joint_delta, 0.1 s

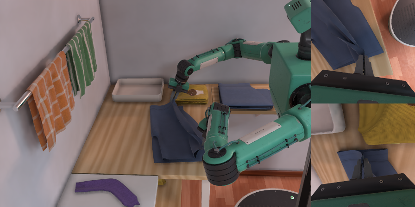R joints 55 64 -64 107 62 -70 126, 609 -374 844, 36 4 -93, -93 -8 -37, 6. L joints 80 35 -98 130 59 -75 -24, 440 51 862, 25 -20 -95, -79 52 -31, 3. Torso joints 600. Base. Camera 493 1264 1807, 11 -85 -51, -99 -10 -6

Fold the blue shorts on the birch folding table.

R498501499501495503502501 L499499498501497499501497 B500500500
